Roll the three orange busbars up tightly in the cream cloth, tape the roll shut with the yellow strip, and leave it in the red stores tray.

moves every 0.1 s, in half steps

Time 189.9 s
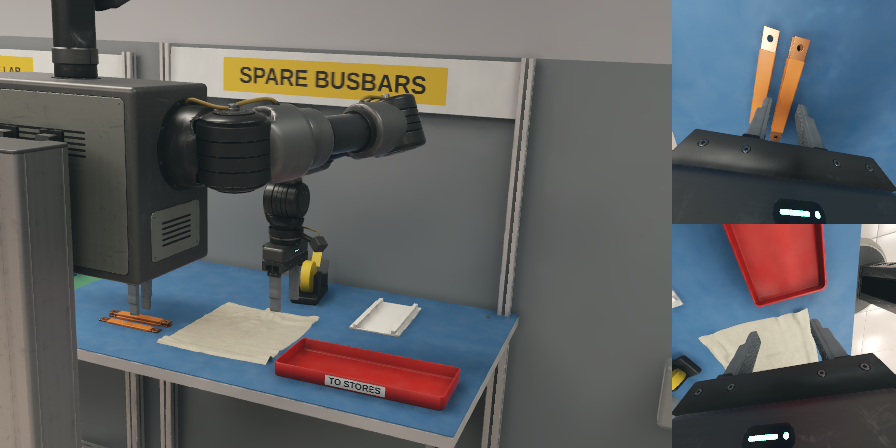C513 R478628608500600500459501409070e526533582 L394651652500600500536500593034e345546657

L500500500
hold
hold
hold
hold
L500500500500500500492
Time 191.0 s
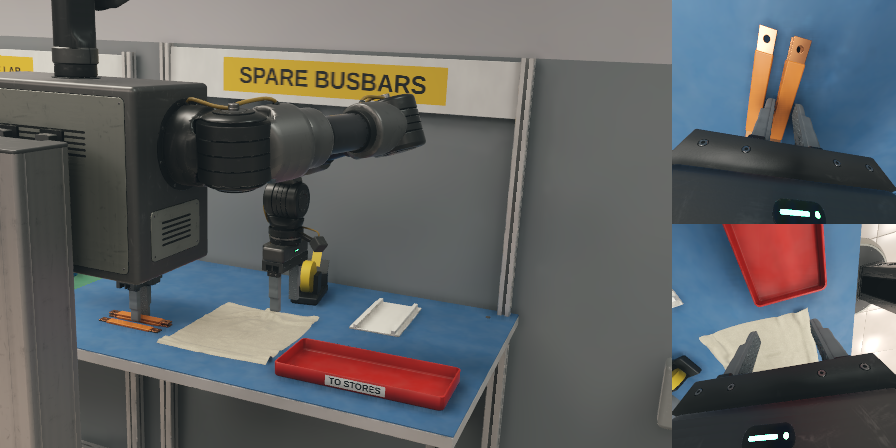C513 R478628609500600500459501409070e526533582 L394656653500600500536500593026e346548657

L500512500e502506499
L499506498e502506499
Le500502500
L500500500
L500500500500500500474
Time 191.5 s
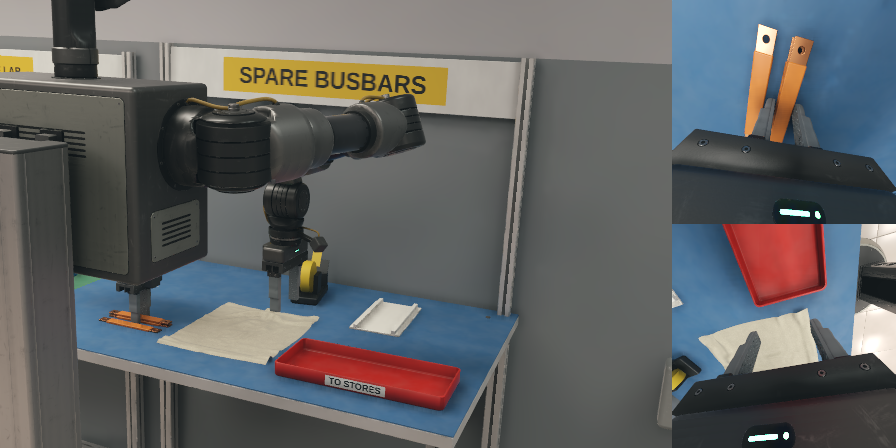C513 R478628608500600500459501409070e526533582 L394657653500600500536500593026e346549657

hold
hold
hold
hold
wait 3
L498484496
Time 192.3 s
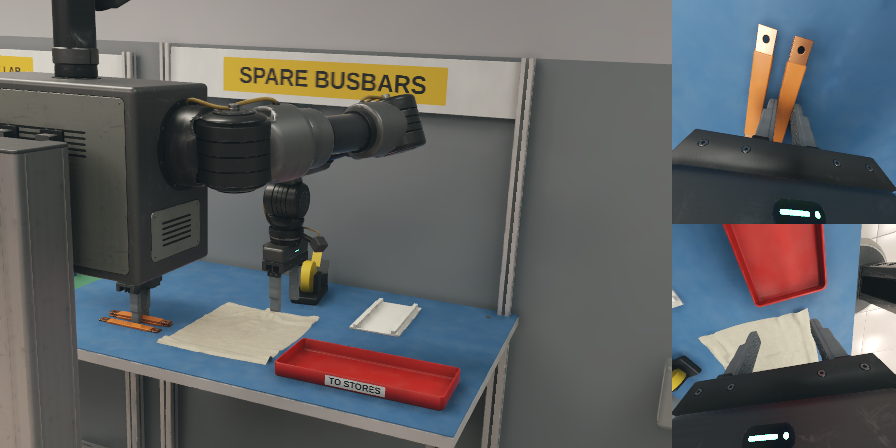C513 R478629608500600500459501409070e526533582 L393657653500600500536500593021e346549657

L495472489500502500500
L489478472500504500500
L482492456500504500500
L485504463500504500500
L492512482
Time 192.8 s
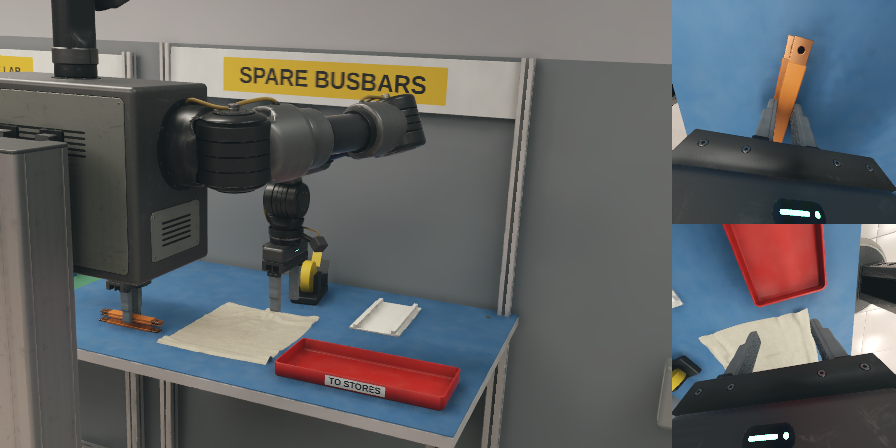C513 R478628608500600500459501409070e526533582 L390654645500600500539500592021e343547657

L497510493
L499504498500500500516
hold
hold
hold
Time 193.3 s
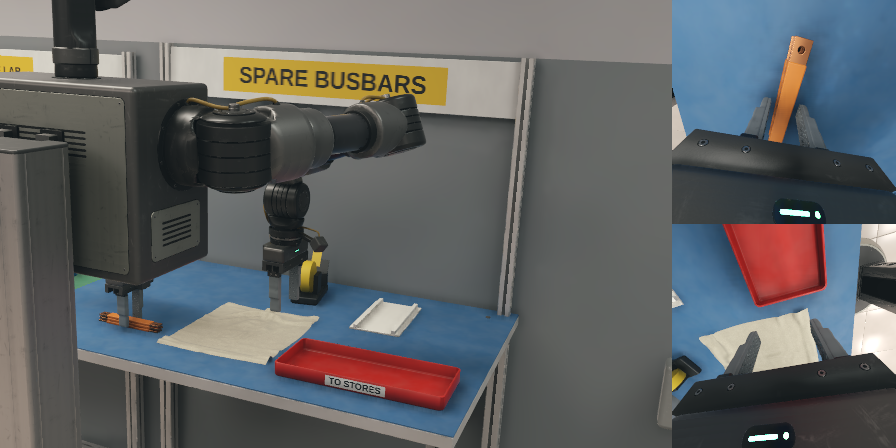C513 R478628608500600500459501409070e526533582 L390655645500600500539500592037e343549657

L499502498
L500508500
L500512500
L500508500
hold
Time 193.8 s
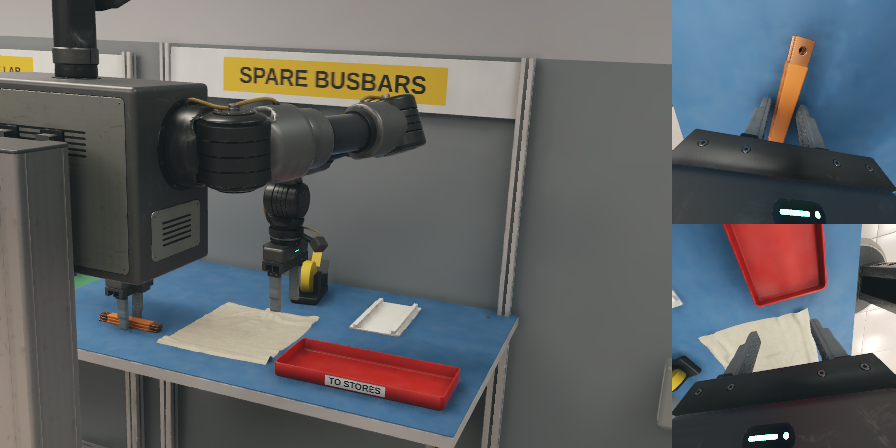C513 R478629608500600500459501409070e526533582 L390657645500600500539500592037e343550657

hold
L500500500500500500464
hold
hold
hold
hold
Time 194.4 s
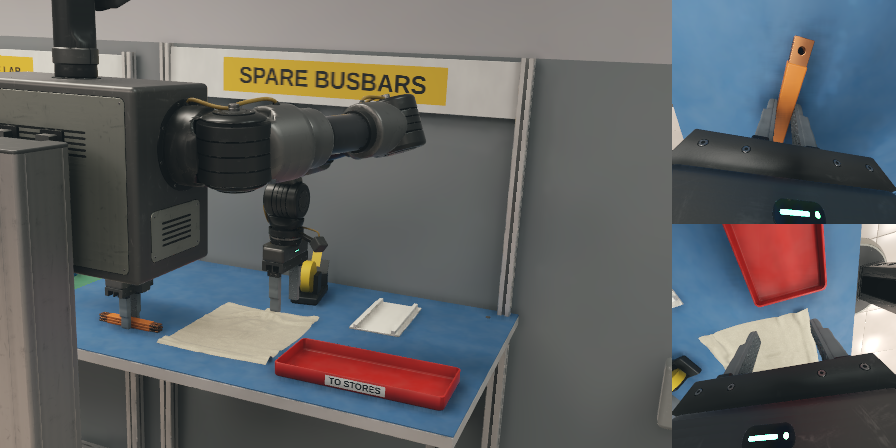C513 R478628608500600500459501409070e526533582 L390657645500600500539500592021e343550657

hold
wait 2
R498506496500500500463 L502470499
R496510491 L506442499
R495512489500498500500 L522438496
R495512489 L546452490e547464502
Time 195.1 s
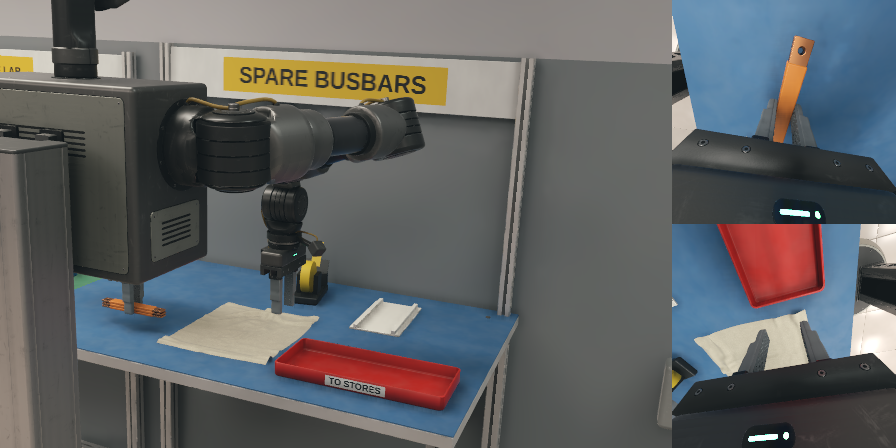C513 R477631607500600500460500408037e525535582 L393647644500600500539500592021e343544657

R498514490 L579470485
R498514490500498500500 L603488485
R498514490 L611498482501498502500
R496514491 L611496482
R493512490500498500500 L611496482e604504472
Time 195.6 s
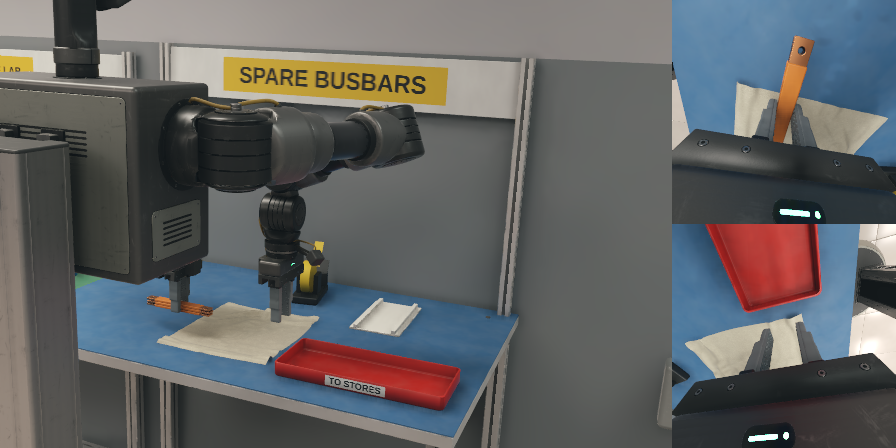C513 R476635605500600500461500408033e525538583 L421645640499600500538500592021e369543654

R493512490 L610496480499498498500e601504466
R495512489 L607498479e599506461
R498512490501498502500 L599502481
R496512491 L582514482502500499500
R496512491 L558524482
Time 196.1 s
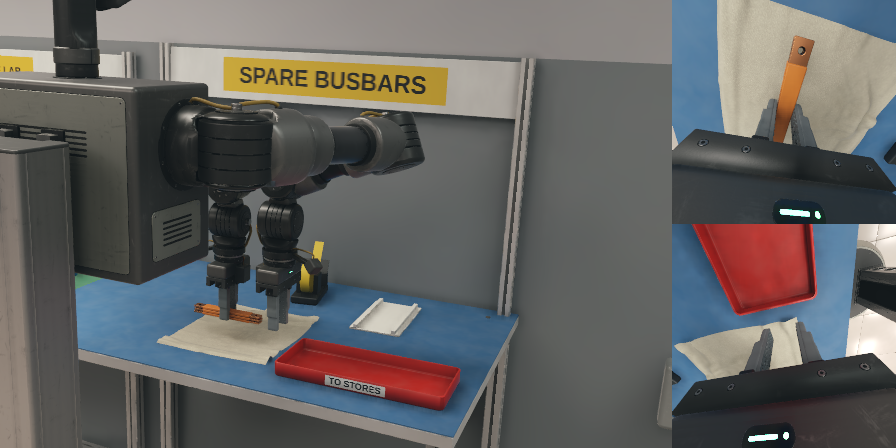C513 R475638602500600501462500407033e525541583 L446646635499600500537501593021e394546644

R495508494 L528516489
L507504497
hold
L497498499
hold
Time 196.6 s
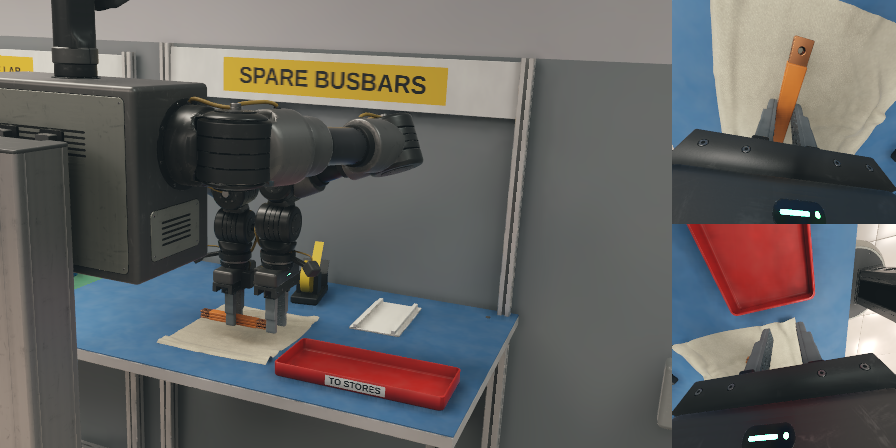C513 R474639602500600501462500407033e525542583 L449649634500600500537500593021e398548641

hold
hold
hold
L500522500
L500544500
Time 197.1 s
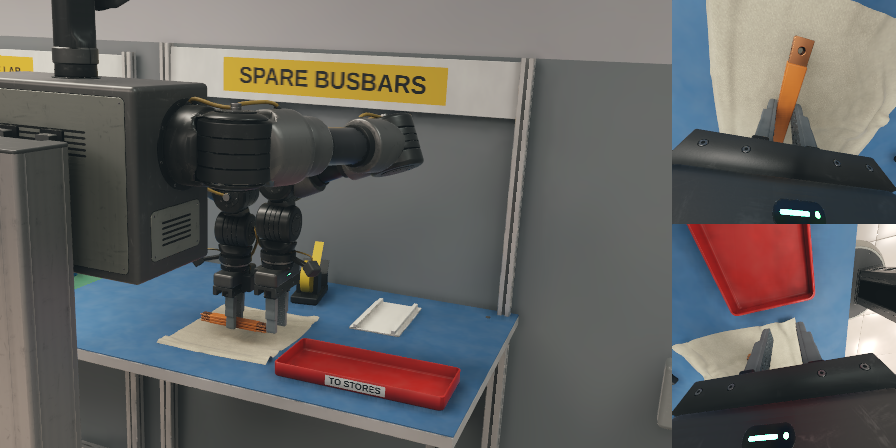C513 R474639601500600501462500407033e525542583 L450652634499600500538500593021e398550641

L500542500
L502524499
L499508498
L499502498500500500513
hold
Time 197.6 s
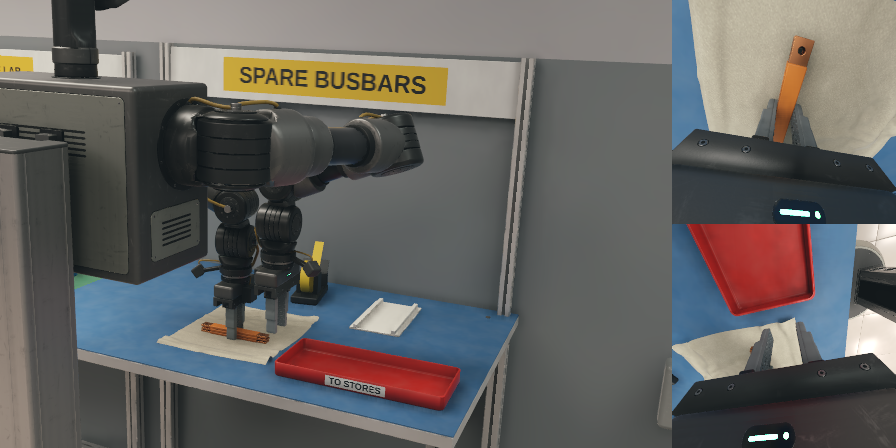C513 R474639601500600501462500407033e525542583 L450657634500600500537500593026e399555639

hold
hold
R499502503 L498498501
R485512507 L497476499
R472522511 L491454495
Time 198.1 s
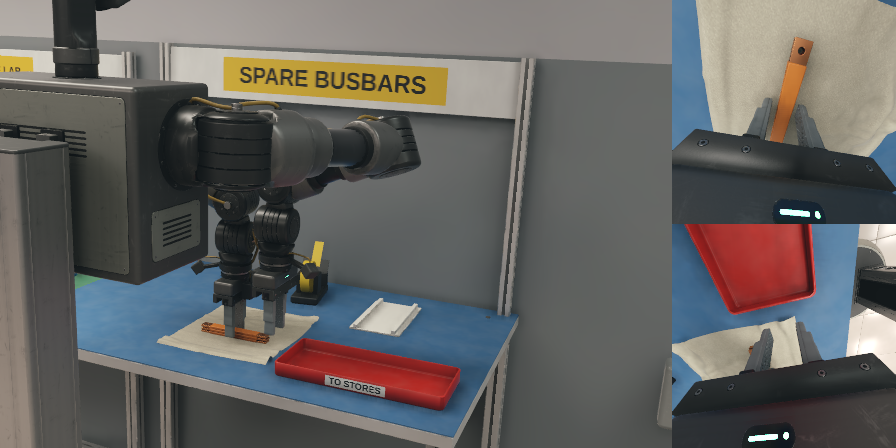C513 R472641602500600500462500407033e524543583 L450653633500600500537500593034e398553640

R466528513 L468458484e472464524
R465530514 L442478474e459476530
R464528512 L427494465
R465528514 L421504462
R465528514 L421512462
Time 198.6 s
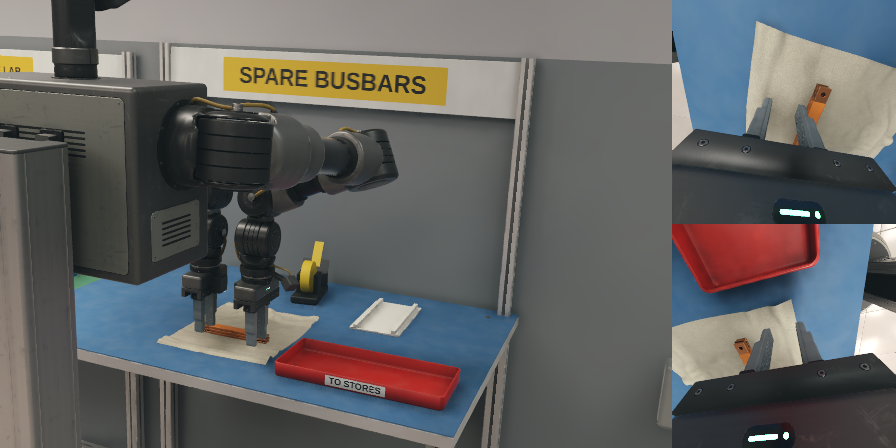C513 R463649606500600500462500407033e515550589 L432650625500600501537500593034e387549647

R468528512 L427518465
R481516507 L455512479
R495504503 L485504491
R502500499500500500500
hold
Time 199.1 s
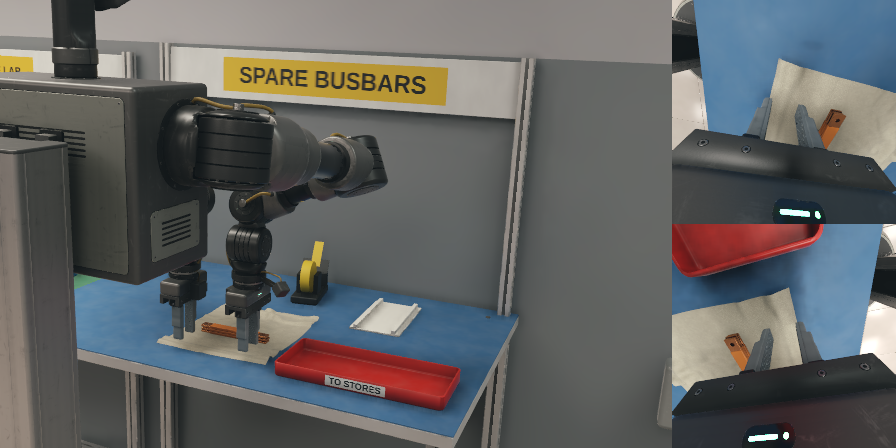C513 R460652607500600500462500407033e510553591 L425652621500600500537500593034e381551649

R500500500
hold
R498504501 L498504501
R500512504500498500500 L499512503499498498500
R502518504 L502518504
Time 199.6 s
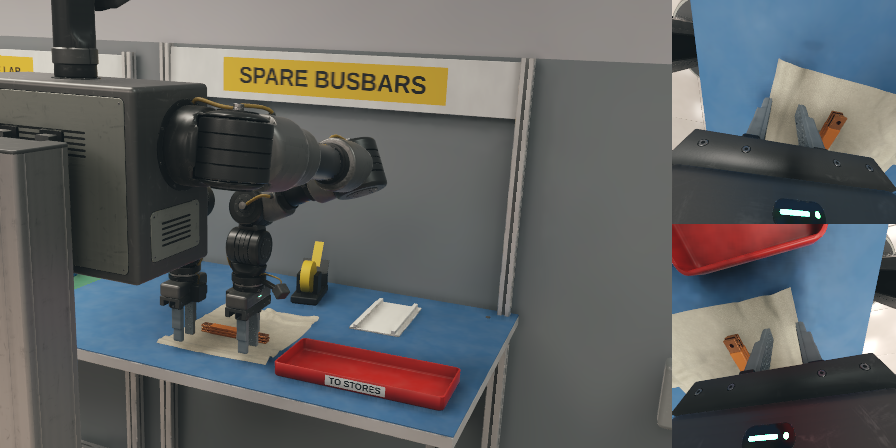C513 R459653608500600500463500407033e510554591 L425654622500600500537500593034e380552649

R501520502 L502520504
R501518502 L500518500
R500514500 L499514498
R499512498 L500512500
R499510498 L500510500
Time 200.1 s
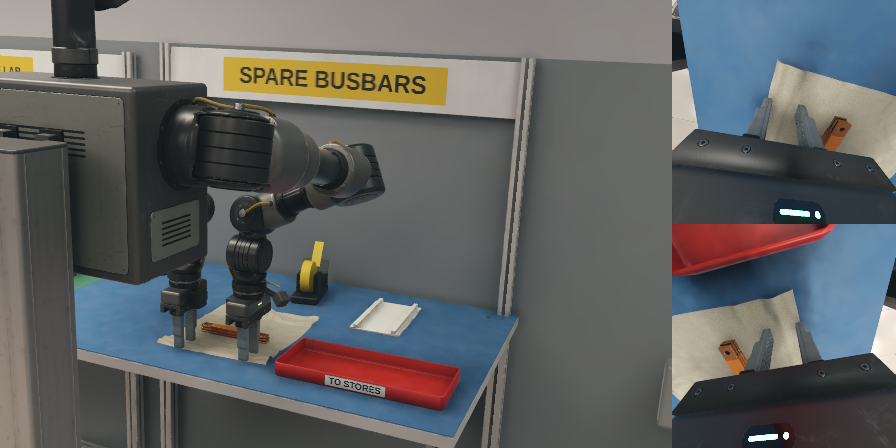C513 R460657608500600500463500407032e509557591 L425657622500600500537500593034e380555649

R500510500
L500508500
R500508500 L500506500
R500506500
R500506500500500500495 L500506500500500500494
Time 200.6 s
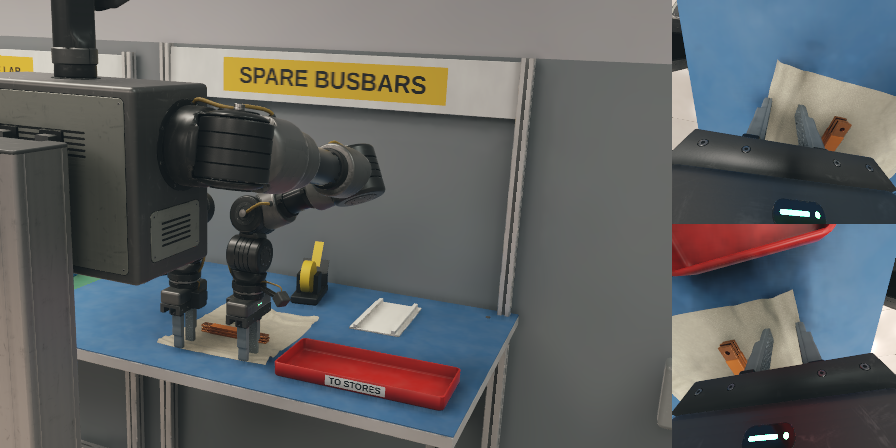C513 R460657608500600500463500407033e509557591 L425657622500600500537500593034e380556649

L501506502
R501506502
hold
R502506504500500500496 L502504504500500500496
R503506505 L503506505
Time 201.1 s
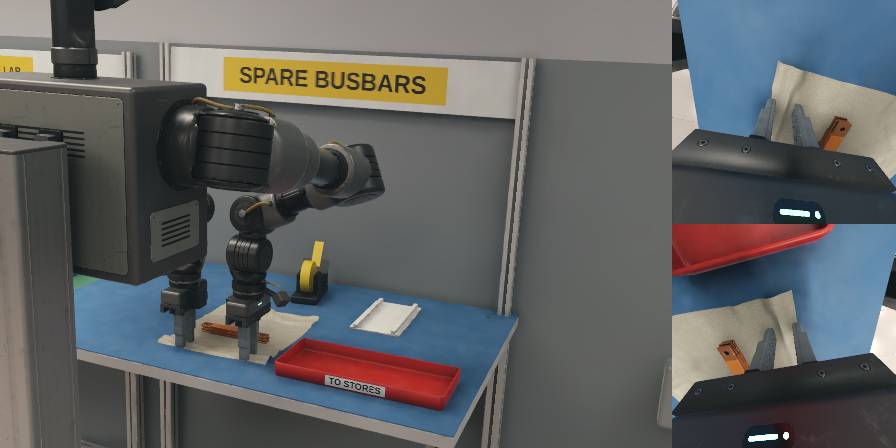C513 R459657608500600500463500407024e509558591 L425657622500600500537500593024e380556649

R503506507500500500495 L503506507500500500496
R503506507 L503506507
R503506507502500499496 L504506509502500499495
R504506509
R504508509500500500495 L502506510500500500495
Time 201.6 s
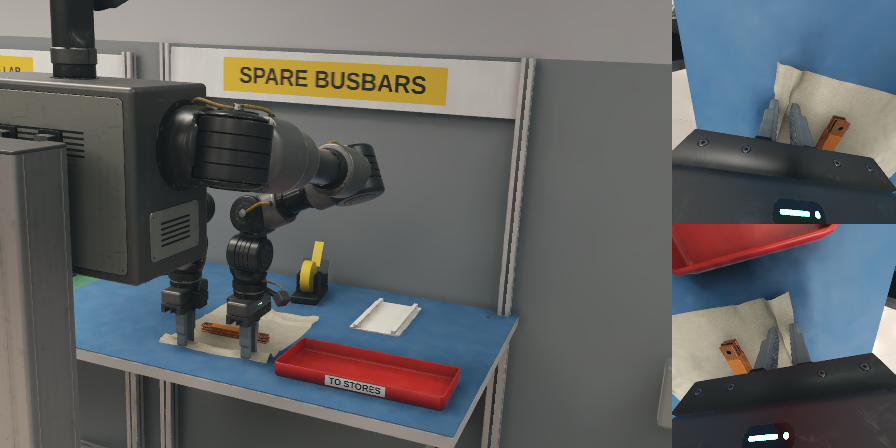C513 R460657609500600500464500407012e509557591 L425657622500600500537500593012e380556649

R505508511 L503506512
R506506513502500499494 L504506514502500499494
R507506515502502499494 L505506515502498499494
R506508513 L503508512
R506508513 L504506514
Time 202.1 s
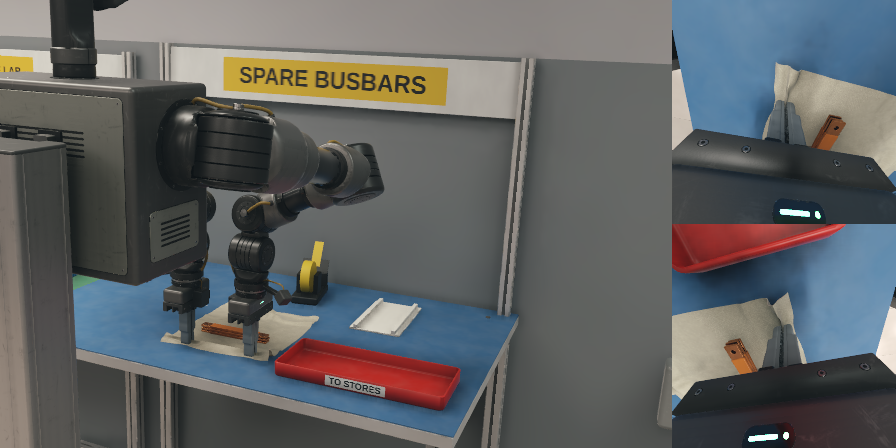C513 R460657610500600500463500407002e509557591 L426657624500600500537500593002e380555649

R505506511 L504506514
R505506511
L502508510
hold
hold
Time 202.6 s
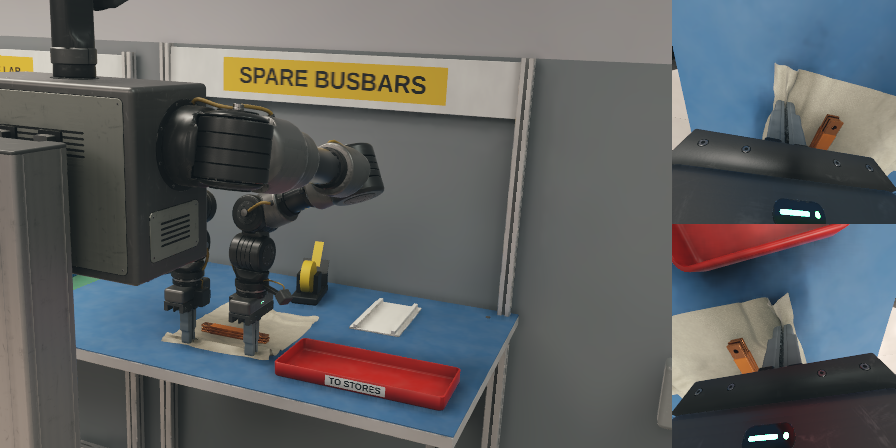C513 R461657611500600500463500407002e509557591 L426657625500600500537500593002e380555649

R507496510 L504498514
R509486516 L507488519503500501500
R509478520 L509478520
R509474520 L509472520
R512474525 L510474526
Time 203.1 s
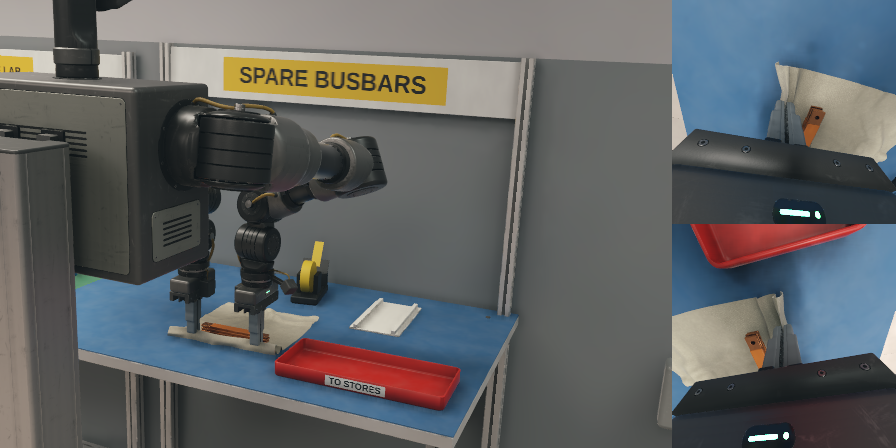C513 R463652616500600500463500407002e510554591 L428652630500600501537499593002e380552650

R513478534 L514478535
R517486541 L517486541
R517496543 L517496543
R516500543 L517500543500502500500
R514502540 L516502539
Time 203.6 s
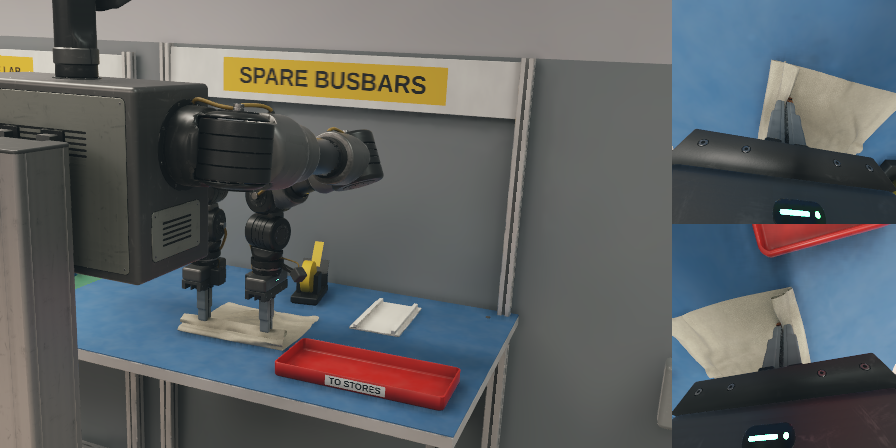C513 R467650626500600500463500407002e508551593 L432650640500600500537500593002e381549650

R512508532 L512508532
R512512525502500499511 L510512526500500500511
R508508516 L508508518e511498495
R504502509500500500518 L505502511500500500518
R504500509 L502498510
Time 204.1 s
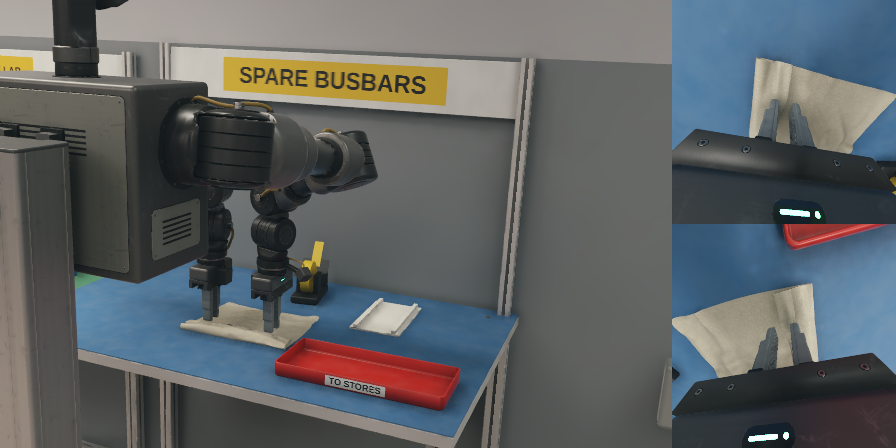C513 R470652632500600500463500407020e506552594 L435652647499600500537500593020e384549649

R505498511500500500509 L504498509502500499512
R504492514 L506492513
R504484514502500499508 L507484515500500500508
R505474511 L505474511
R503470507 L503470505
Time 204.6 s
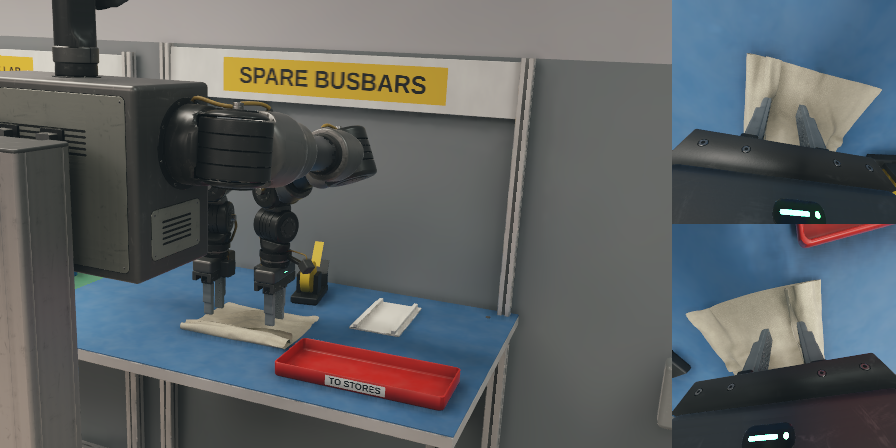C513 R471648636500600501463501407036e505549594 L436648650500600501538500593036e384547649

R502480504 L501480502
hold
hold
hold
hold
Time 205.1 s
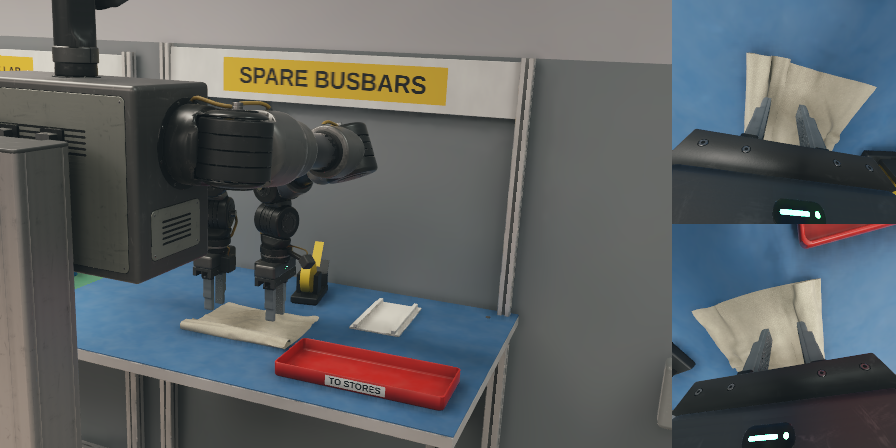C513 R471646636500600501463501407036e505548595 L436646650500600501537500593036e384545649

hold
hold
hold
hold
R508484479500500500522e521484493 L515504480498498496512
R513470457502498499500e544468480 L529506458497498493500
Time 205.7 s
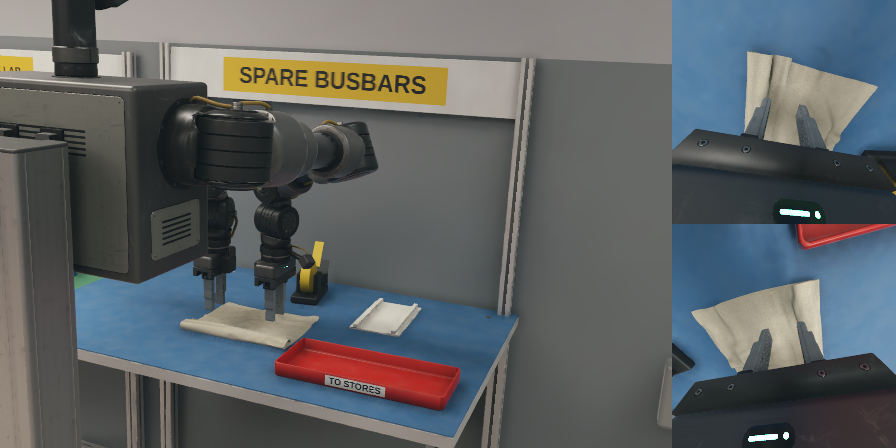C513 R471645635500600501463501407036e507546594 L437646649501600500537500593039e384546649

R509472454514494502500 L537506447497500493500
R498484461529492506500 L537506447497500493500
R484498470545488508500 L531510453497500493500
R471504476557484509500 L527514463497500493500
R466506478562482511500 L516522477
